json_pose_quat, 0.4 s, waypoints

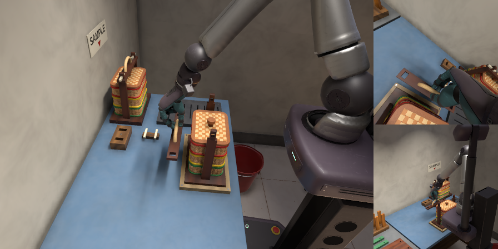R 477 -77 201, -29 -2 -96, 96 4 -29, 9, tips 14 37 125, 21 61 126, 3 60 125, -10 40 66, -21 39 60. Base. Camera 398 548 717, 6 -77 -63, -99 -13 6
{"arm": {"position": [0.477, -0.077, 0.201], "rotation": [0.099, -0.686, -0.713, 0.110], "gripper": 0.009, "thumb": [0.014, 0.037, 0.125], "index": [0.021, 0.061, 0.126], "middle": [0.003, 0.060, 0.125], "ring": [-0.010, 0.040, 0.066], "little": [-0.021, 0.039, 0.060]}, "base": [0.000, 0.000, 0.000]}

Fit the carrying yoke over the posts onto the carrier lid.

{"arm": {"position": [0.374, -0.104, 0.340], "rotation": [0.090, -0.673, -0.726, 0.111], "gripper": 0.000, "thumb": [0.013, 0.044, 0.123], "index": [0.020, 0.058, 0.125], "middle": [0.004, 0.056, 0.123]}}
